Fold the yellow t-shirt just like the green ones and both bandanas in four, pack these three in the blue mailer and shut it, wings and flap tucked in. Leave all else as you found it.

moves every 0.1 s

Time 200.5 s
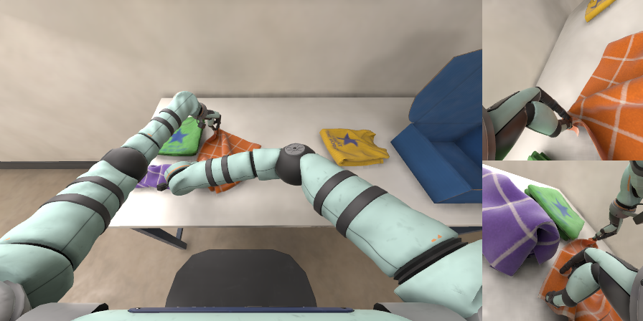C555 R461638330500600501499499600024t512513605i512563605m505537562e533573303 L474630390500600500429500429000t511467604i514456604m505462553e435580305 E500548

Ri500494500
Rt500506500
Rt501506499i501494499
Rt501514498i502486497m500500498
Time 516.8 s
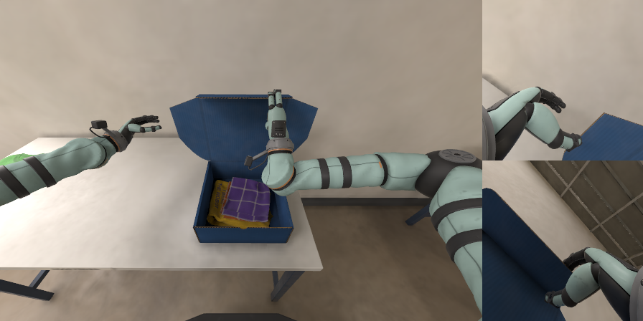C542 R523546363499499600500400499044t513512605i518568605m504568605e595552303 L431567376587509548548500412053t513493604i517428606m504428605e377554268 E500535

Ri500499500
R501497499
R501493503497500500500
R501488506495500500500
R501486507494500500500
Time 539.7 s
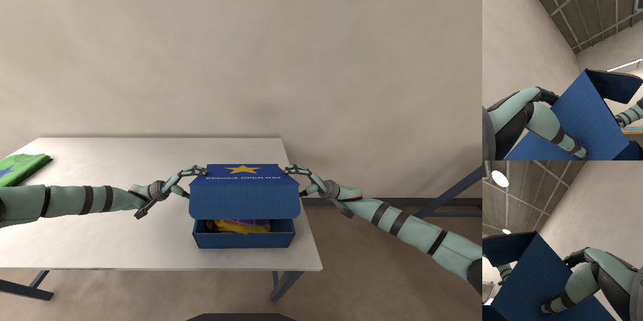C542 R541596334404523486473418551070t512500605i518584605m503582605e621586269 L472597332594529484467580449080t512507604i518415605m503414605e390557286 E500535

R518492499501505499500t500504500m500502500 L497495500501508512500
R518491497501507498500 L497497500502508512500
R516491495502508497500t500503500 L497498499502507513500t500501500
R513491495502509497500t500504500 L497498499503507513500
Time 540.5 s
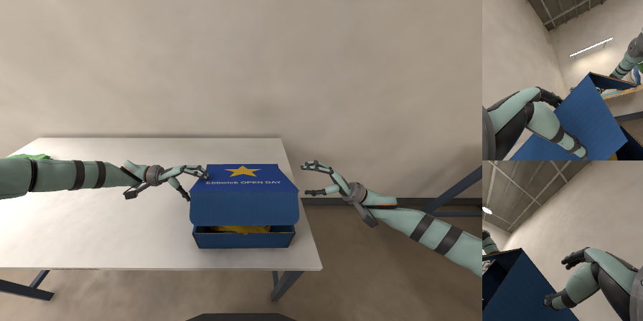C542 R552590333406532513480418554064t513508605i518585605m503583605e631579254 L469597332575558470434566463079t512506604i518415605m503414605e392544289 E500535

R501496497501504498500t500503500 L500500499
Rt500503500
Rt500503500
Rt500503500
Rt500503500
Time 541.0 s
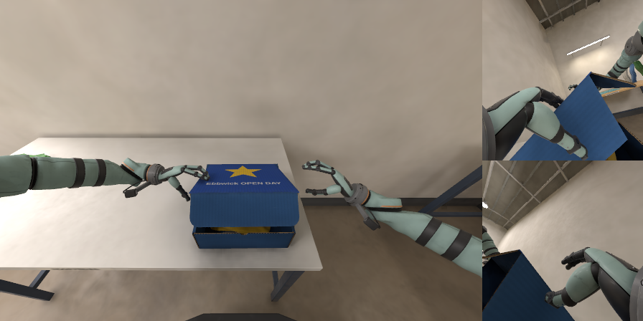C542 R552590332407534517480418554060t513512605i518585605m503583605e632578252 L469597332574560469433565464079t512506604i518415605m503414605e393543289 E500535

hold
Rt500502500 L500499501i499502500 B498500500
Rt500502500 L500499504 B495500500
L500498505 B493500500
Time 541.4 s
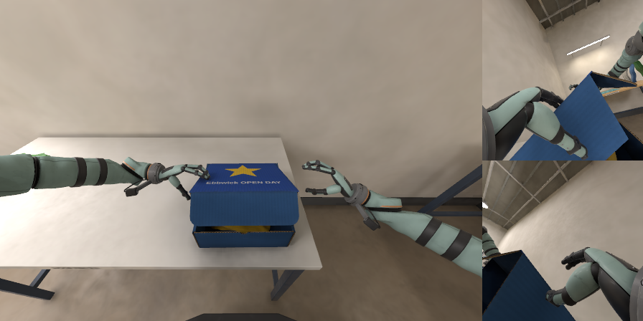C542 R552590332407534517480418554057t513514605i518585605m503583605e632578252 L469598333574560469433564464079t512506605i518415605m503414605e393544290 E500535

Rt500502500 L500498506i499501501 B492500500
Rt500502500 L500499508 B490500500
L500499511 B489500500
Rt500502500 L500498512 B487500500
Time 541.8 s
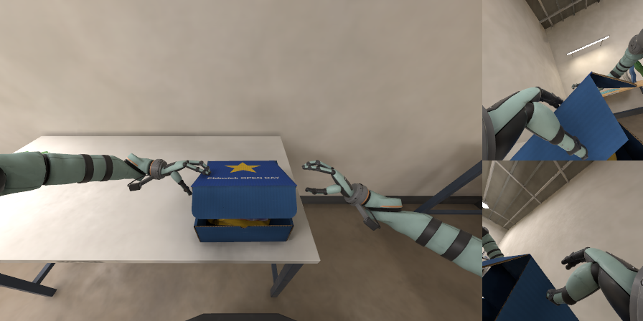C542 R552590332407534517480418554055t513516605i518585605m503583605e632578253 L469597338574560469433565464079t512506604i517415606m503414605e396545293 E500535

Rt500502500 L500499513i500501500e511503509 B486500500
Rt500502500 L501499512i501501500e512502509 B485500500
Rt500502500 L501498514 B485500500
Rt500502500 L500499514 B485501500
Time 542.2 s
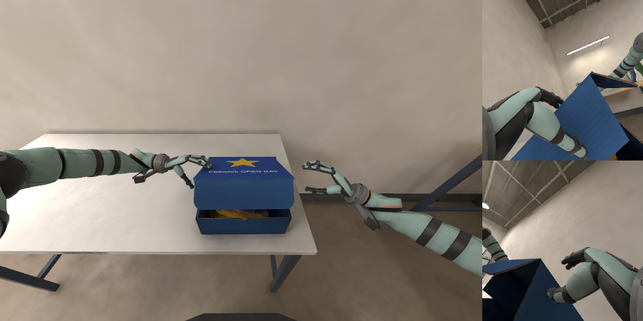C542 R552590332407534517480418554053t513518605i518585605m503583605e632578253 L469597345574560469433564464079t512506604i518416606m503414605e400546297 E500535

Rt500503500 L500499514 B484501500
L499499514 B485500500
Rt499502500 L499499513 B486500501
Rt499503500 L501499513 B486500501
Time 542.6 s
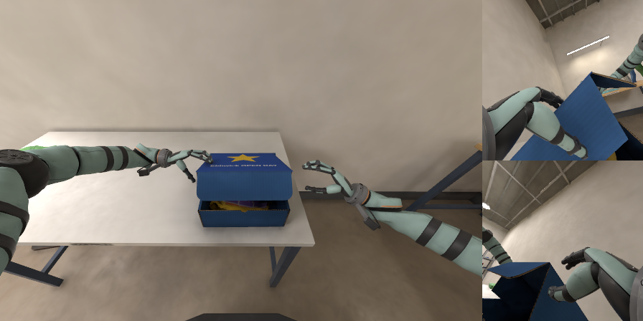C542 R552590332407534517480418554050t513521605i518585605m503583605e632578253 L469597352574560469432564464079t512506604i518415605m503414605e405549300 E500535

L500499511i500501500 B487500500
Rt500503500 L500499509 B489500500
Rt500503500 L500499508i500500501 B491500500
Rt500503500 L500499507 B492500500
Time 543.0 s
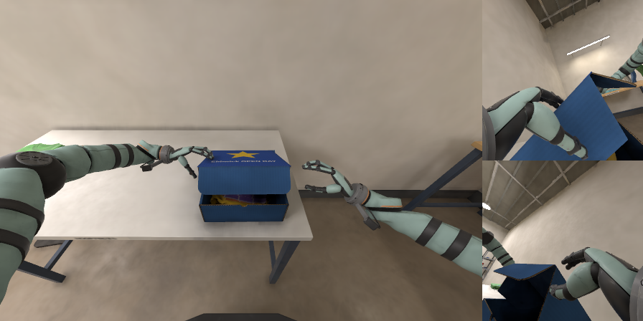C542 R552590332407534517480418554047t513524605i518585605m503583605e632578253 L469597356574560469433564464079t512506604i518415605m503414605e409552301 E500535

L500499505 B494500500
Rt500502500
Rt500503500 L500499500 B499500500
Rt500503500
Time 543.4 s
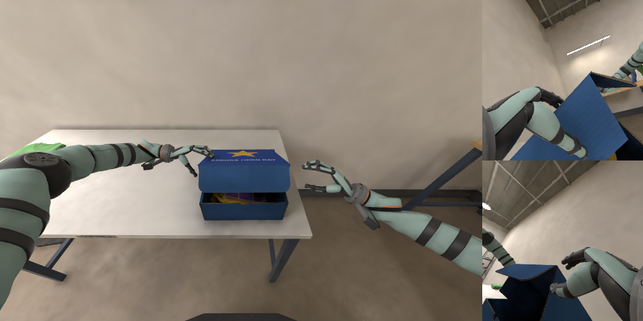C542 R552590332407534517480418554044t513527605i518585605m503583605e632578253 L469598358574560469433564464079t512506604i518415605m503414605e410553302 E500535

Rt500504500
Rt500504500
Rt500504500 Li499501500
Rt500504500
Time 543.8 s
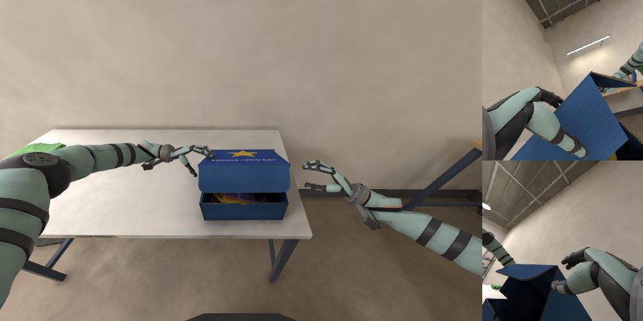C542 R552590332407534517480418554040t513532605i518585605m503583605e632578252 L469598357574560469433564464079t512506604i518415605m503414605e410553302 E500535

Rt500504500
Rt500505499
Rt500505498i499495501m500497500
Rt500501500i500498500m500498500
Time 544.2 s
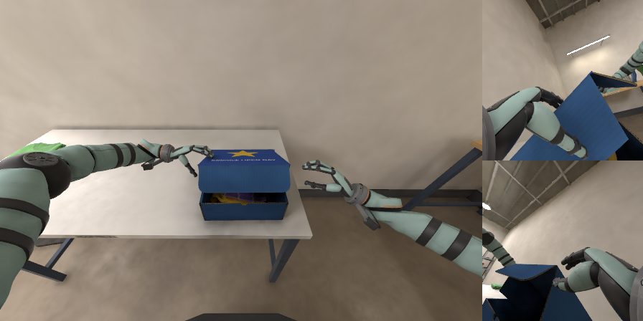C542 R552590332407534517480418554032t513537604i518582606m503582605e632578252 L469598357574560469433564464079t512506604i517415605m503414605e410553302 E500535

Rt500501500i500496500m500495500
Ri500497499m500495500
Ri500496500m500495500
Ri500496500m500495500
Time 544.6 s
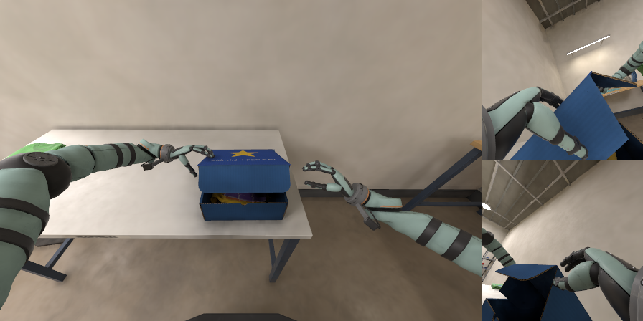C542 R552590332407534517480418554028t513537604i518578605m503577605e632578252 L469598357574560469433564464079t512506604i517415605m503414605e410553302 E500535

Ri500495500m500495500
Rm500495500 Li500501501
Ri500495500m500495500
Ri500495500m500495500
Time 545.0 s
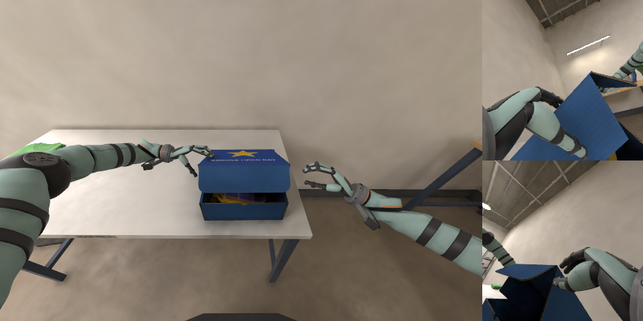C542 R552590332407534517480418554021t513537604i518572605m504570605e632578252 L469598357574560469433564464079t512506604i518415605m503414605e410553302 E500535

Ri500495500m500495500
Ri500495500m500495500
Ri500495500m500495500
Ri500495500m500495500
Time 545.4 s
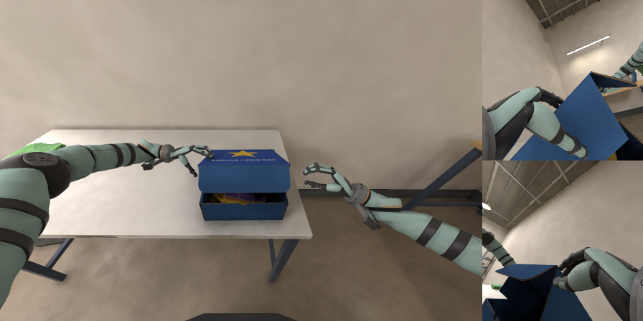C542 R552590332407534517480418554015t513538604i518566605m504564605e632578252 L469598357574560469433564464079t512506604i518415606m503414605e410553302 E500535

Rt500499500i500495500m500495500
Ri500495500m500495500
Ri500495500m500495500 Li501501500
Ri500495500m500495500
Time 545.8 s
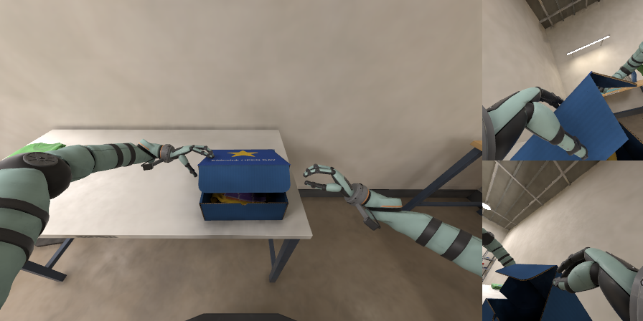C542 R552590332407534517480418554009t513537604i518560605m504558605e632578252 L469598357574560469433564464079t512506604i518415605m503414605e410553302 E500535

Ri500495500m500495500
Ri500495500m500495500 Li500501500
Ri500495500m500495500
Ri500495500m500495500
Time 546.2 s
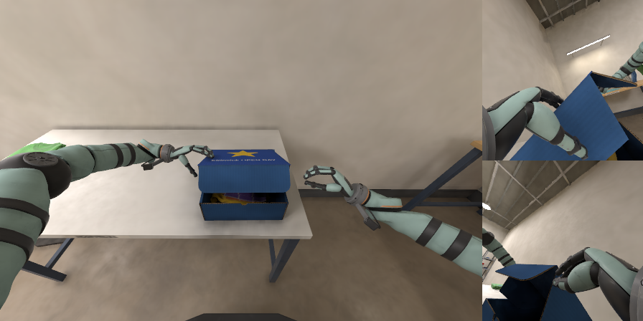C542 R552590332407534517480418554003t513537604i518554605m504552605e632578252 L469598357574560469433564464079t512506604i518415605m503414605e410553302 E500535

Rt500499500i500495500m500495500
R497497497500502499500t500498500i500495500m500495500
R492494493501504498500i500494500m500495500
R485491488503508497500i500494500m500495500 L500499498501501501500i499501501
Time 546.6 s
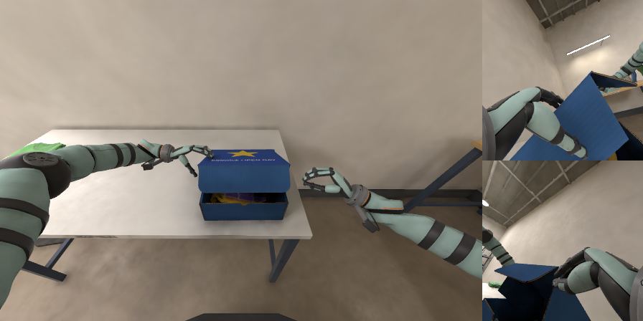C542 R551589331408535520480418554000t513535604i518548606m504547605e632578251 L469598357574560469433564464079t512506604i518415605m503414605e410553302 E500535

R478489485503512496500t500498501i500494500m500495500 L500500497
R473490486503513496500t500503499i500497499m500499499 L500500497502501501500
R471494491503512496500t501511496i499493497m500497498
R470497496503511496500t502518493i499489494m500495497 L500500498501501501500
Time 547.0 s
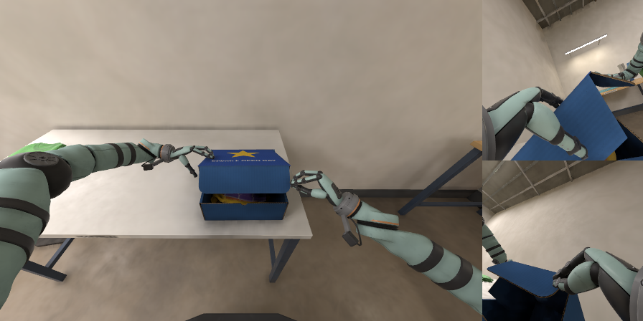C542 R538586327417539540486417553000t512536604i517542605m504542604e628590244 L469598357573562470431564466080t512506604i517414605m503414605e411553302 E500535

R469498498503510496500t502514495i499493496m500496498 L500501498
R467499498502509497500t501504499i500498498m500499500 L500500498501500501500m500501501
R466499498502509497500t501501499i500499499m500500501 L500500498501500501500i501502500
R470498498502509497500
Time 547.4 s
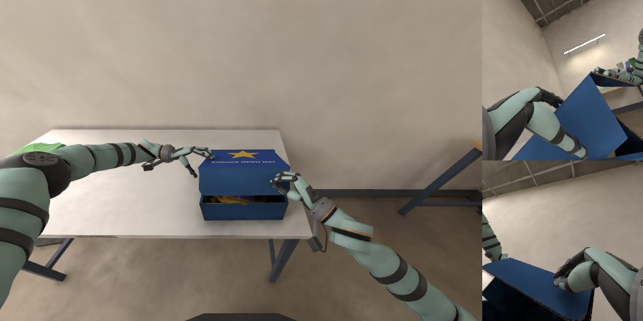C542 R524586327426542552489415552000t512537604i518545605m503542605e613609245 L469599357572563470430564467079t512506604i518415605m503414606e411553302 E500535

R477498498502506497500
R486498498501503498500m500499499 L500499498
R494499499
R499499499 Li500502501
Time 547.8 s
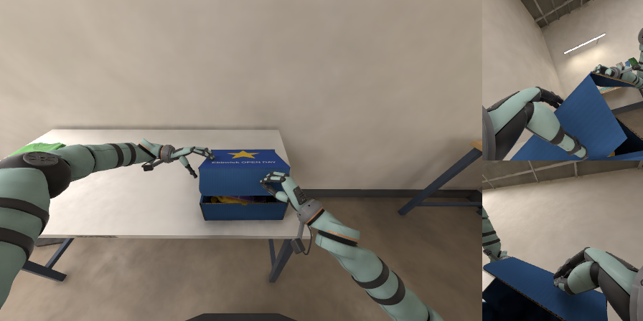C542 R519586327429543556490415552000t512537603i518545605m503542605e603616246 L469599357572563470430564467079t512506604i518415605m503414606e411553302 E500535

Lm501502500
hold
R500500500 L500499499501500501500
R498503502
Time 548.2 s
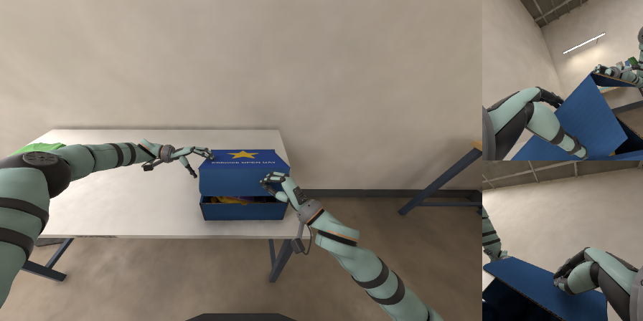C542 R519586327429543556490415552000t512537603i518545605m503542605e603616246 L469599357571563471430564467079t512506604i518415605m504415606e411553302 E500535

R497507503 L500499498501501500500m500501499
R497511503501501501500 L500501497502501500500
R498514503501501502500 L501502497502500500500m499501500
R499516502502500502500 L500503497503500500500m499499500
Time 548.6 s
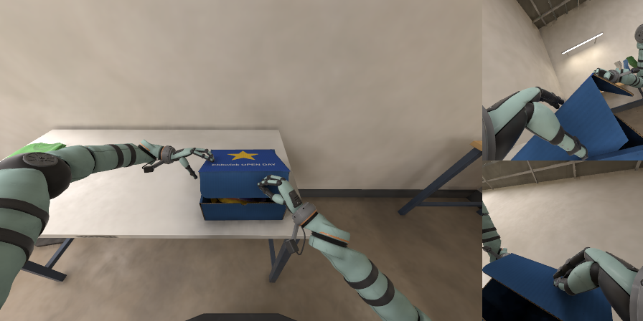C542 R518592329429540557492414550000t512537603i518544605m503542604e600619244 L469600356571564472430565470078t512506604i518416606m504416605e410553302 E500535

R499517501502500502500 L500505496504500500500i500499500
R500517502502500503500 L500506496504500500500m500499500
R500517503502500503500 L500506497504500500500
R500516503502500502500 L500506497505500500500
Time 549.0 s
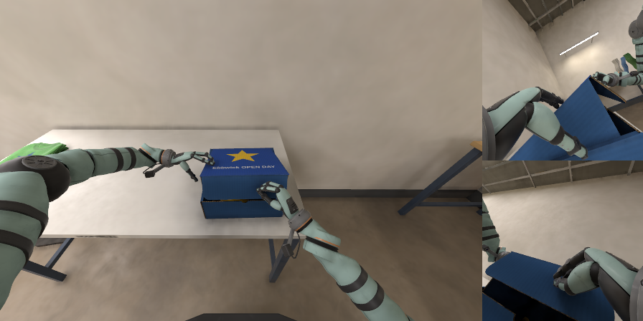C542 R518600330427536558495412548000t512537603i518544605m503542604e597621239 L469604356571566476430566474079t512506604i518415606m503415605e409554301 E500535

R500514502 L500505497505500500500
R500510501 L500504497504500500500
R500506500500500501500 L500503498
hold
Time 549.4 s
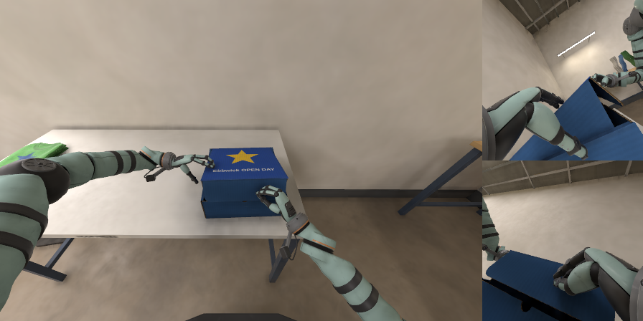C542 R518604331427534559497412547000t512537603i518544605m503542604e595622238 L469606355571567479430568477079t512506604i518415606m503415605e409556301 E500535

Rt501503500i500497499
hold
hold
hold
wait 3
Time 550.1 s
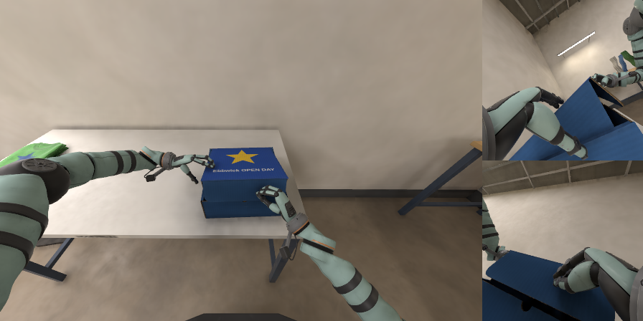C542 R518604331427534559496412547000t513537604i518545605m503541604e595622238 L469606355571567479430568477079t512506604i518415606m503415605e409556301 E500535

R498498500500499500500 L504497502501499500500
R496497499500498500500 L508496504501498500500
R493497498500498500500 L510497505501497499500
R490497498501498500500 L511497504501497498500
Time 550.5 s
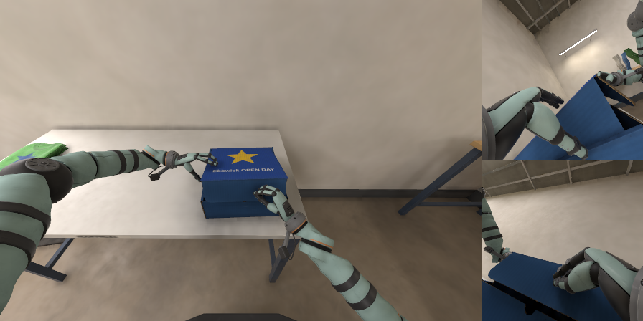C542 R515604330425534557495412547000t513537604i518545605m503541604e595622239 L472605357573566482431568476079t512506604i518415606m503415605e410556301 E500535

R485498497 L510498502
R481499496500499500500 L509499500
R479499496 L506499499500500499500
R479500496 L504499499
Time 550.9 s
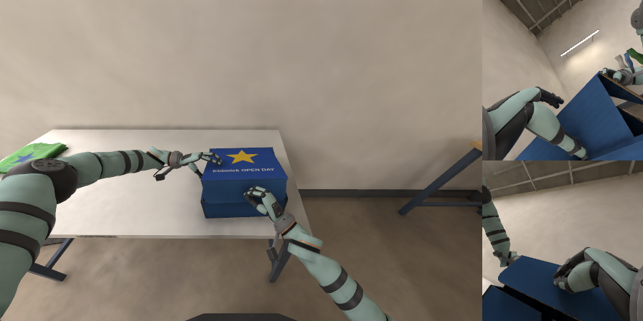C542 R507603329425534556495412546000t513537604i518545605m503542604e589624240 L476605358574565483433570475079t512506604i518415606m503415605e411557302 E500535

R479501496 L503500499
R480501497 L502500499
R482500498 L502502499
R484501498t500503499 L502503499
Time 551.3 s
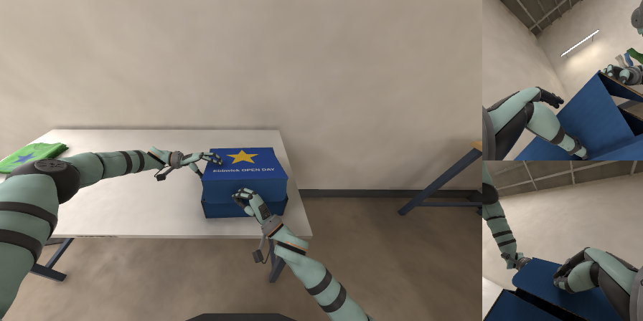C542 R498604328424534556495412546000t513537604i518545605m503542604e582627241 L476606358574565483432569475078t513506605i518415606m503415605e412557303 E500535

R488501498 L502504498
R492501499 L502504498
R496500500 L503504498500499499500t499503499
R499499500 Lt499505499
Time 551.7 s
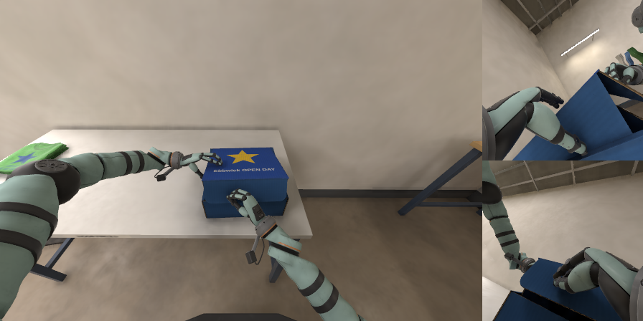C542 R495605328425534556495412546000t512537604i518545605m503542604e578628241 L476606359574566483433569475076t513503605i518415606m503415605e412558303 E500535

hold
Lt499506498
Lt499507498
R501500501 Lt498507498
R501501503 L503503498500501500500t498508498
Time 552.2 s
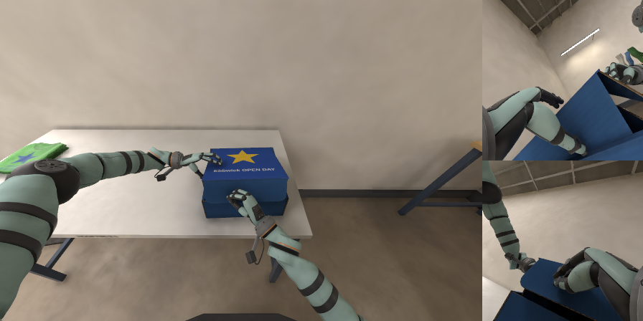C542 R495605328424534556495412547000t512537604i518545605m503542604e578628241 L476606359573566483432569475076t513503605i518415606m503415605e412558303 E500535

R500503506 L503503498500501501500
R500503507 L503502498500501502500t498509497
R500503508 Lt498509497
R500503508 L502502498500500501500t498509497
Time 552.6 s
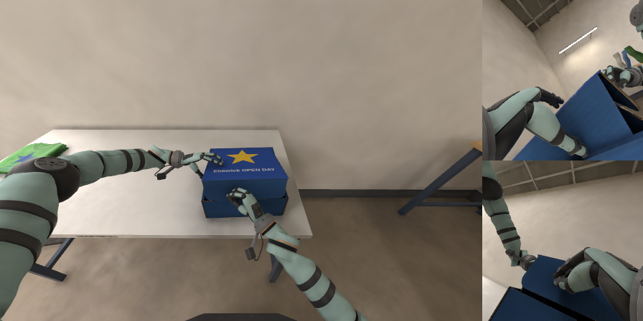C542 R495607331424534556495412546000t512537604i518545605m503542604e577627243 L476606359571568482430567476078t513505605i518415606m503415605e412556303 E500535

R500502506
R501501504
R501500503 L501502499500501500500t499509497
Rt501503499
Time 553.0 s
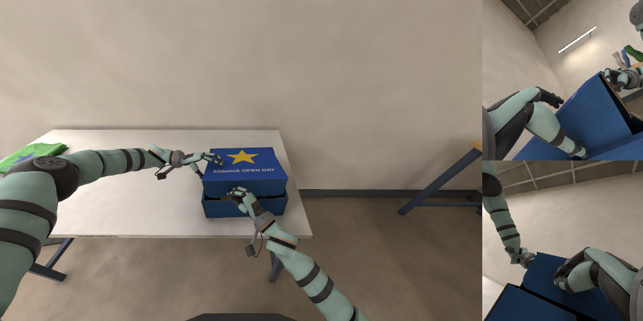C542 R495608333424534556495412546000t512537604i518545605m503542604e577627245 L476606359570569482429566476078t512506604i518415606m503415605e413556303 E500535

hold
Rt500503499
hold
R500501500 L501502498500500501500
R500503500 L502503498500501503500t499508497
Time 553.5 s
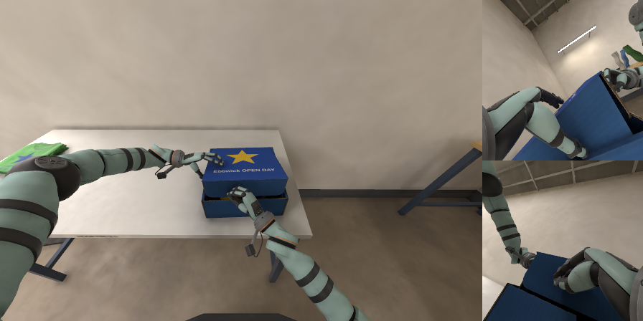C542 R495608333425534556495412546000t512537604i518545605m503542604e577627245 L477606358569570482428565476079t512506604i518415606m503415605e413556303 E500535

R500505500 L503503498500502506500t499507497
R500507499 L504503498500503509500t499507498
R500506499 L503503498499503510500t500506499
R501504499 L503503498499503509500t500505499
